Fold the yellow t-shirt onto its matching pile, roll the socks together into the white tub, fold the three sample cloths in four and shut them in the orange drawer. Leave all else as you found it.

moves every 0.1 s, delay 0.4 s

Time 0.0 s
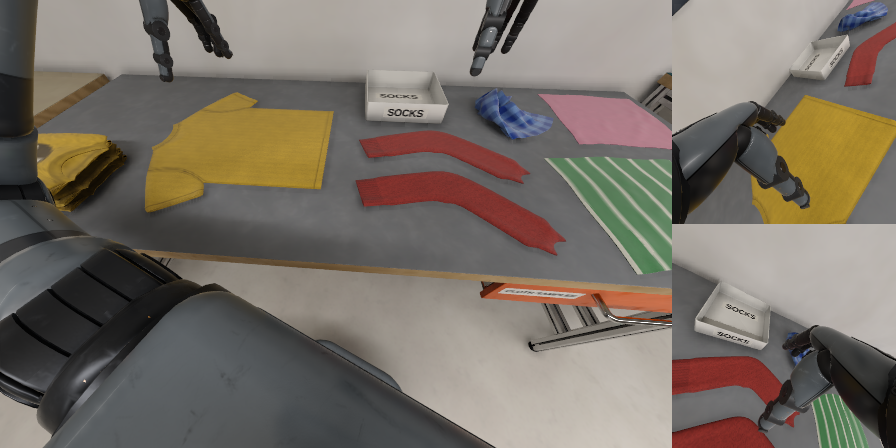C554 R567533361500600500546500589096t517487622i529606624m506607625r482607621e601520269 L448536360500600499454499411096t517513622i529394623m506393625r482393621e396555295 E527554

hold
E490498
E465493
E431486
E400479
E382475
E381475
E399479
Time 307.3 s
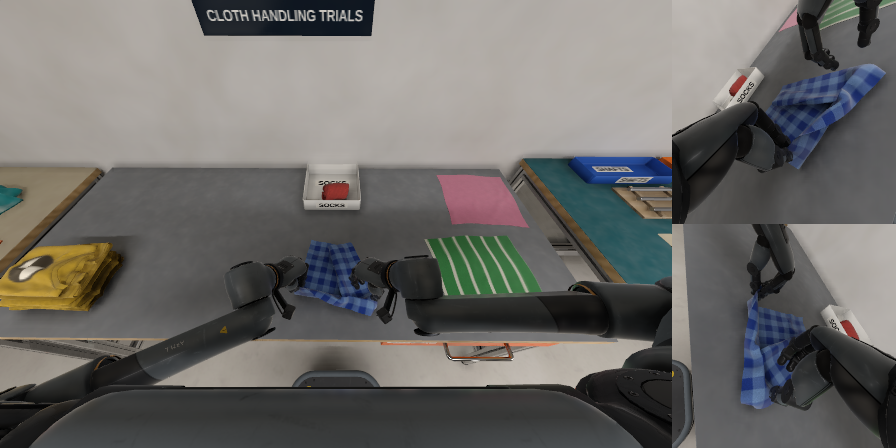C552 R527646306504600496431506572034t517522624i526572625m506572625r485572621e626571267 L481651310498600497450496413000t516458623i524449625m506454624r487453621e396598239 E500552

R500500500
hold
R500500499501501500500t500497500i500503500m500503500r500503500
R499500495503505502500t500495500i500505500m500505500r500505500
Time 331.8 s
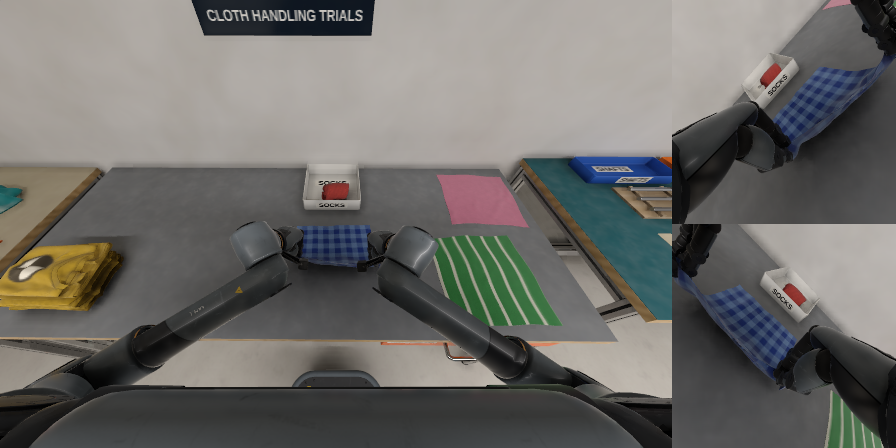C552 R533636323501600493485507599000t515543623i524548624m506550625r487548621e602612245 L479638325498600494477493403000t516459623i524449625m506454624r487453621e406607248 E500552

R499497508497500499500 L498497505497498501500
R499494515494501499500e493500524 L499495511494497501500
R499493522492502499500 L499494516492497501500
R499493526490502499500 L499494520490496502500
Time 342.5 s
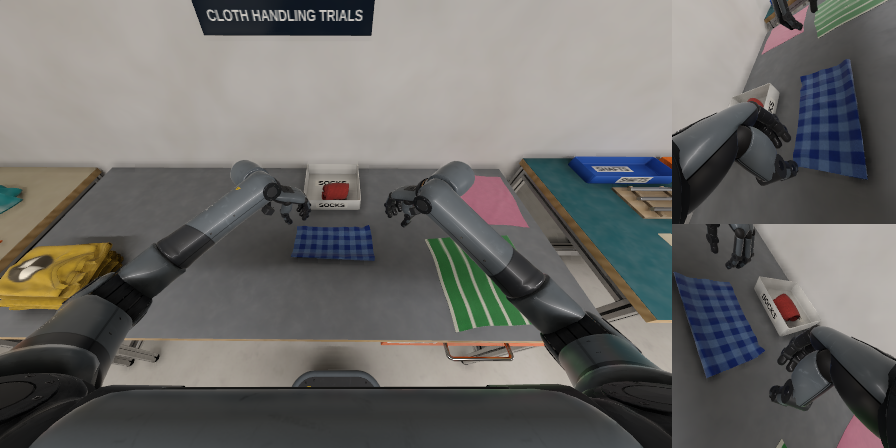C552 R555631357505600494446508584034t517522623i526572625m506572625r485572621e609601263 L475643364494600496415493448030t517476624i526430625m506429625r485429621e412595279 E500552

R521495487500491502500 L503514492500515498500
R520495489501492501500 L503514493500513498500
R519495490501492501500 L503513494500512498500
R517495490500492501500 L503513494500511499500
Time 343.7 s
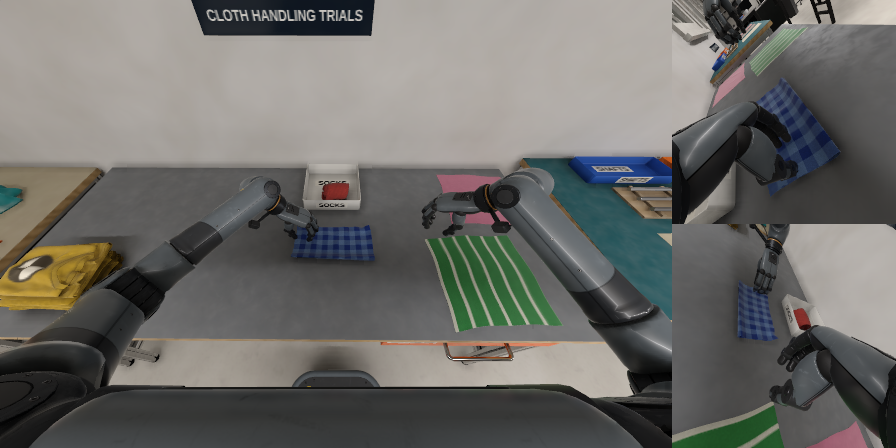C552 R578625343501600500420500560034t517522623i526572625m506572625r485572621e622592247 L478657356500600500400500502030t517476624i526430625m506429625r485429621e416596281 E500552

L498506500
L498507500
L498506500
hold
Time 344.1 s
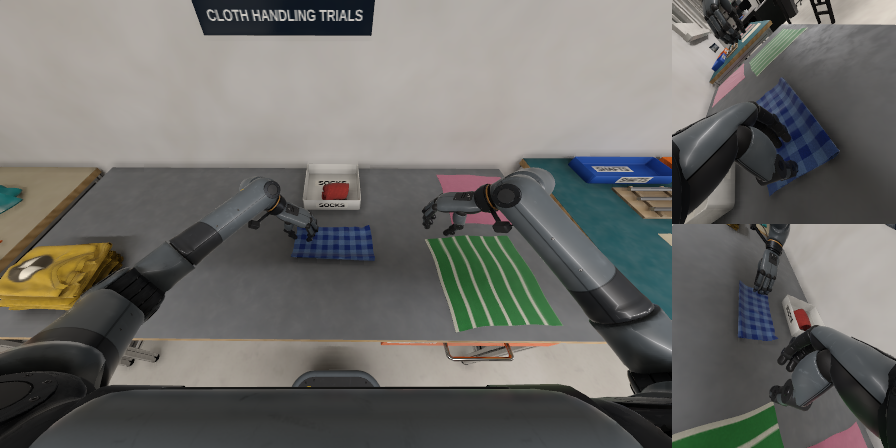C552 R578625343501600500420500560034t517522623i526572625m506572625r485572621e622592247 L478657356500600500400500502030t517476624i526430625m506429625r485429621e416596281 E500552

hold
L500500499
hold
hold
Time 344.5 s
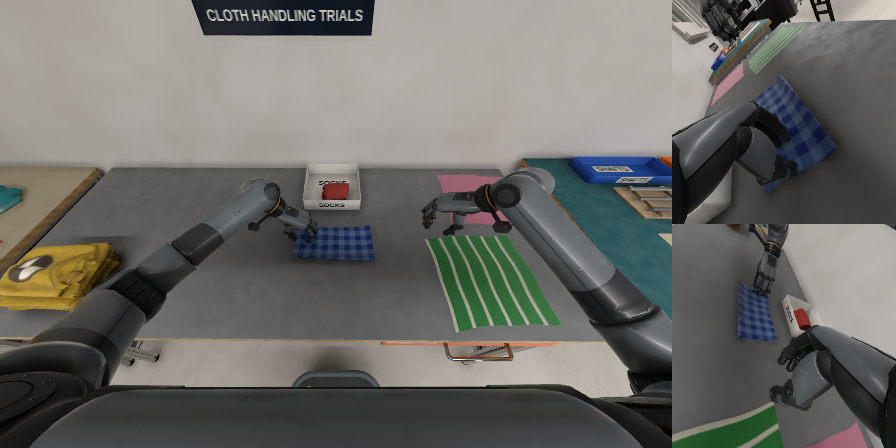C552 R578625344501600500420501560034t517522623i526572625m506572625r485572621e622592247 L477660356500600500400500502030t517476624i526430625m506429625r485429621e416597281 E500552

hold
L500501500
L500504500
L500506500
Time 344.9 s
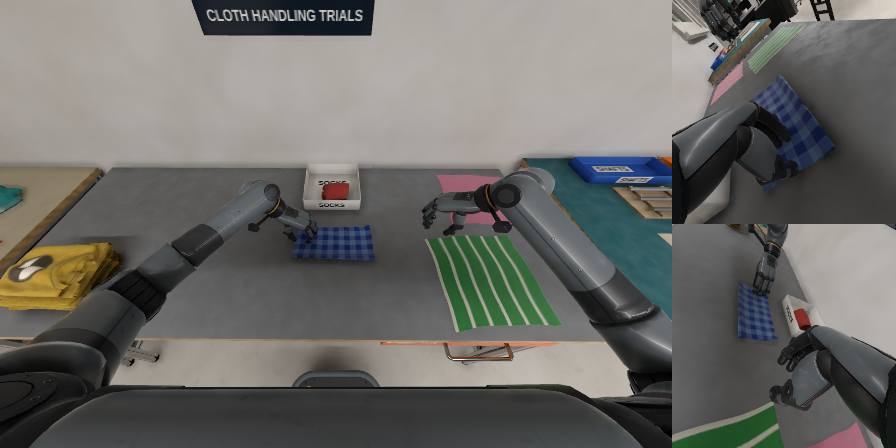C552 R578625344500600500420500560034t517522623i526572625m506572625r485572621e622592247 L477660355500600500400500502030t517476624i526430625m506429625r485429621e416597281 E500552

L500506500
L500506500
L500507500
L500507500i500499500
L500506500
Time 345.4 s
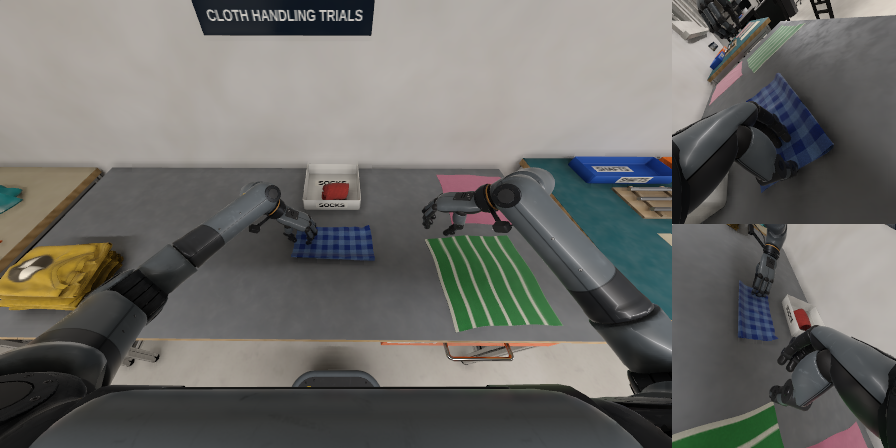C552 R578625344500600500420500560034t517522623i526572625m506572625r485572621e622592247 L477662356500600500400500502030t517476624i526430625m506429625r485429621e417597281 E500552

L499504500
hold
Li500498500
hold
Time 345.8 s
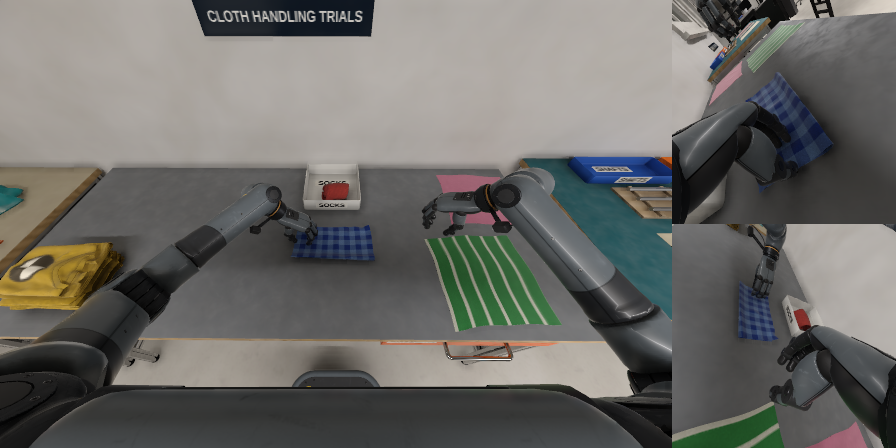C552 R578624344500600500420500560034t517522623i526572625m506572625r485572621e622592248 L477663356500600500400500502030t517477623i526431624m506429624r485429621e417598282 E500552

L500503500t500501500
hold
Li500498501
hold
L499503500m500500501
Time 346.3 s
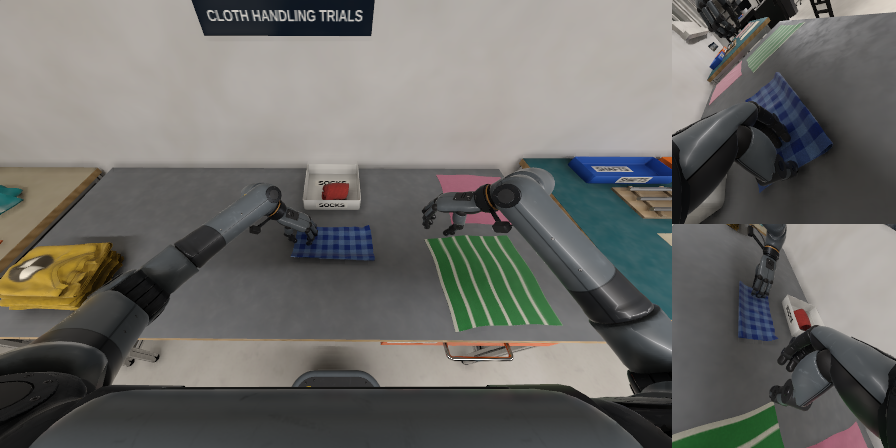C552 R578625344500600500420500560034t517522623i526572625m506572625r485572621e622592247 L477663356500600500400500502031t517477623i526430624m506429624r485429621e417597282 E500552

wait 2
L500504500t500496500i500505500m500506500r501506500
L501503500
L501503500t500496500i500505500m500506500r501506500
L501504500t500496500i500505500m500506500r501506499
Lt500496500i500505500m500506500r501506500
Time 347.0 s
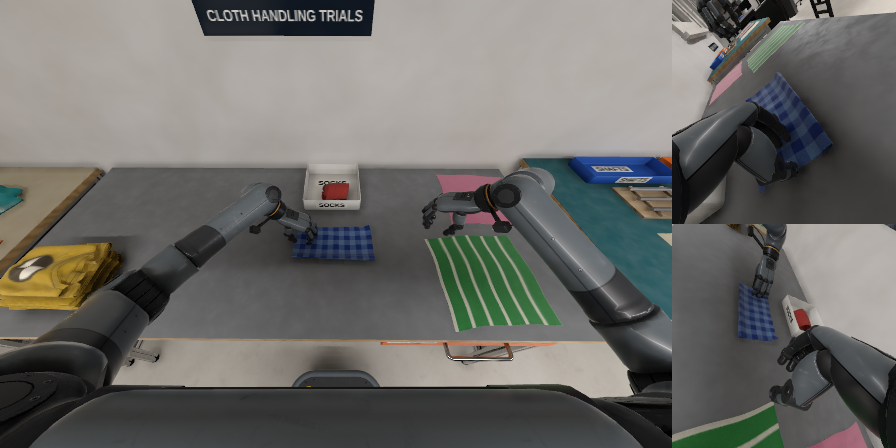C552 R578625344500600500420500560034t517522623i526572625m506572625r485572621e622592247 L477663356501600500400501502031t517477623i526430625m506430625r485429621e417597282 E500552

L500503500t500496500i500505500m500506500r501506500
L501503500t500496500i500505500m500506500r500505500
L501504500t500496500i500505500m500505500r501506500
L501504500t500495500i500505500m500505500r501506500
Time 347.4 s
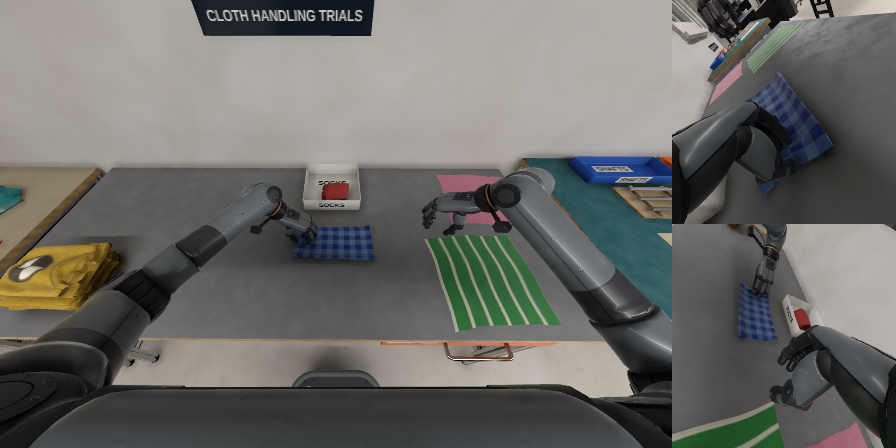C552 R578625344500600500420500560034t517522623i526572625m506572625r485572621e622592247 L478663356501600500400501502020t517473623i525436625m506437625r486437621e418598282 E500552

Lt500495500i500505500m500505500r501506500
L501503499t500494500i500505500m500506500r501506499
Lt500493500i500505500m500506500
L501504500t500493499i500505499
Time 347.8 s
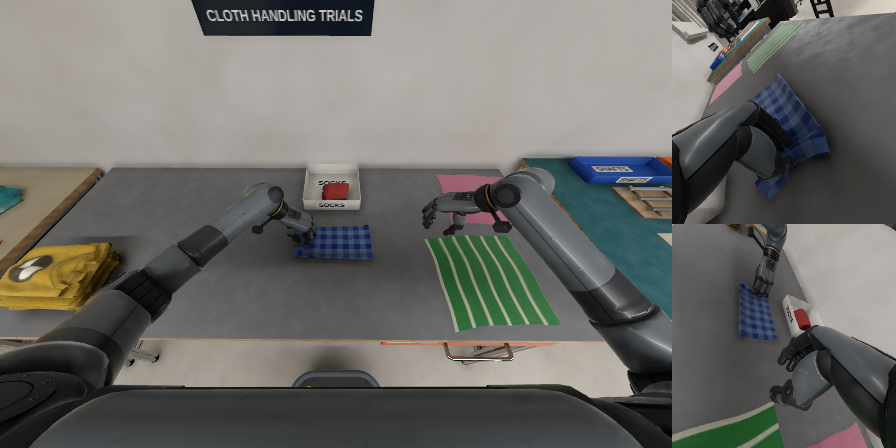C552 R578625344500600500420500560034t517522623i526572625m506572625r485572621e622592247 L479663356501600500400501502009t517469624i524442625m506444625r487444621e418598282 E500552

L501504500t500494499m500501499r500501500
L501504500t502481494i499509497m500506497
Lt504468487i499516493m500509495
Lt506459479i498522489m500513493
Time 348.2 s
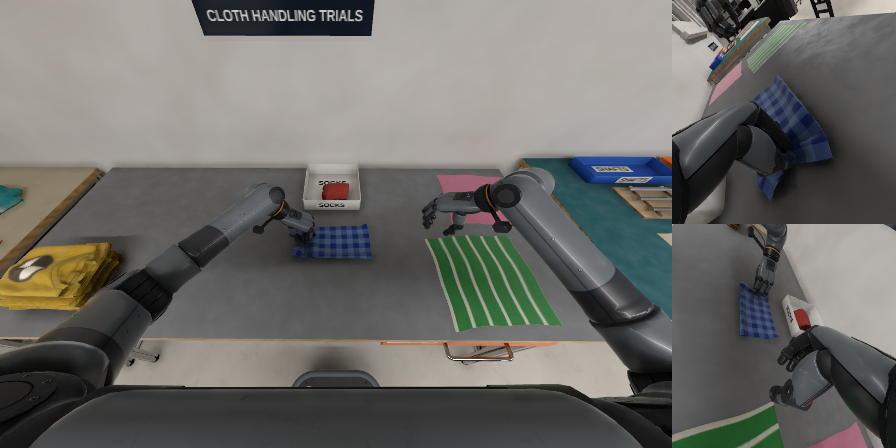C552 R578625344500600500420500560034t517522623i526572625m506572625r485572621e622592247 L479663356500600500400500502001t517466625i524448625m506450625r487451621e418598282 E500552

Li498522489
L500503499
hold
Lt506460479
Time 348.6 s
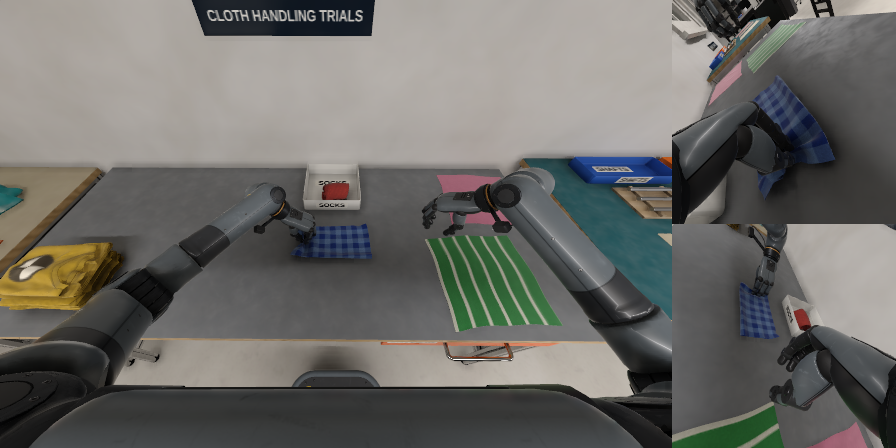C552 R578625344501600500420500560034t517522623i526572625m506572625r485572621e622592247 L480663356500600500400500502000t516465625i524450625m506451625r487452621e419598282 E500552

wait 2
L497498499
L495492499500500501500
L495486500
L496483500500501501500
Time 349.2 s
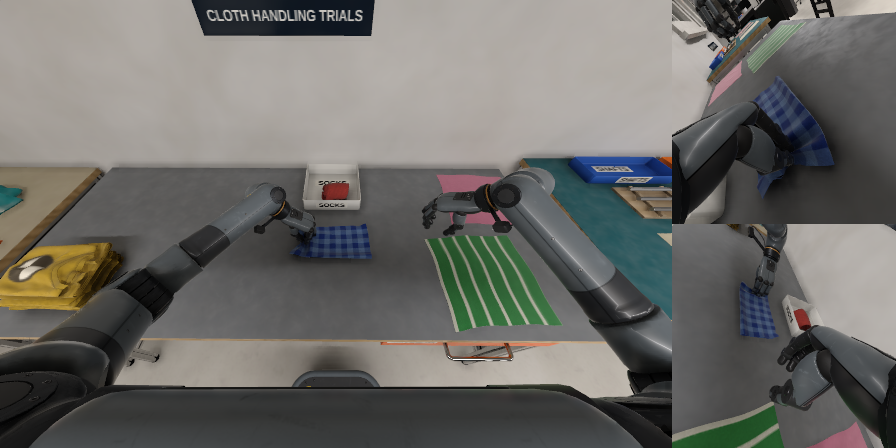C552 R578625344500600500420500560034t517522623i526572625m506572625r485572621e622592247 L480663356500600500400500502000t516464624i524450625m506451625r487452621e419598282 E500552

L497482499500501502500
L498482499500500503500
L501481500500500504500
L504480500500500505500
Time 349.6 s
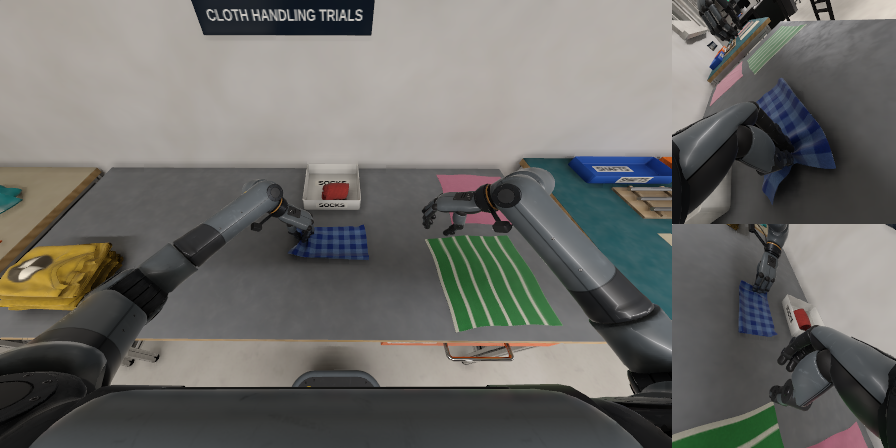C552 R578625343500600500420501560034t517522623i526572625m506572625r485572621e622592247 L478659355499600500400499502000t515463624i524450625m506451625r487452621e417597281 E500552

L507479500500500507500
L509480499500500508500
L511483499500500508500
L512487499500500507500
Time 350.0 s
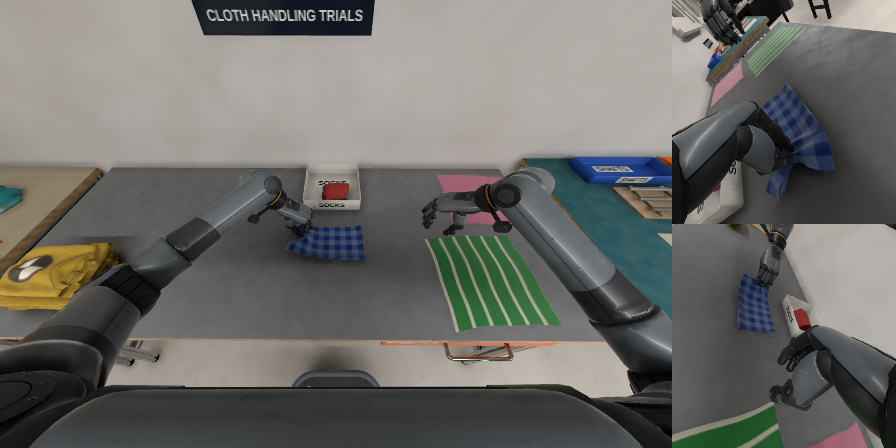C552 R578625344501600500420501560034t517522623i526572625m506572625r485572621e622592247 L478650355494600500400494503000t515463624i524450625m506451625r487452621e415594282 E500552

L514489500500500507500
L515491500500500507500
L516493499500500507500
L516495499500500507500
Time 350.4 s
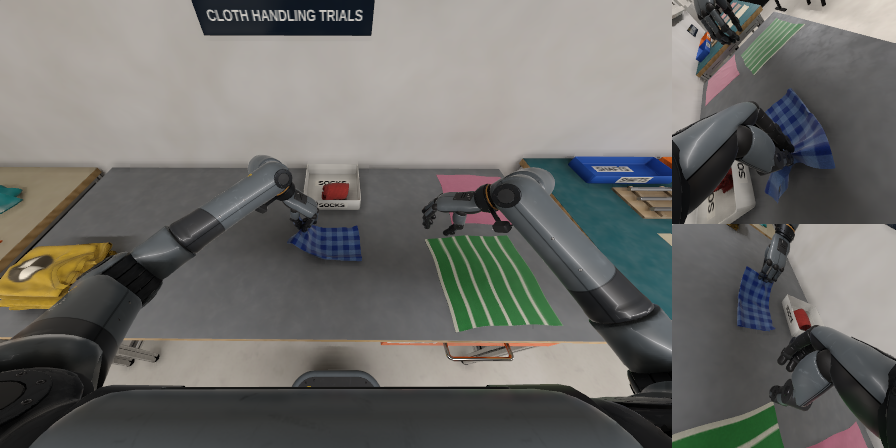C552 R578625344501600500420501560034t517522623i526572625m506572625r485572621e622592247 L482643355483599500402483503000t515463624i524450625m506451625r487452621e415591286 E500552

L515496500500499506500
L512498499500500504500
L507498500501500502500
L502500500
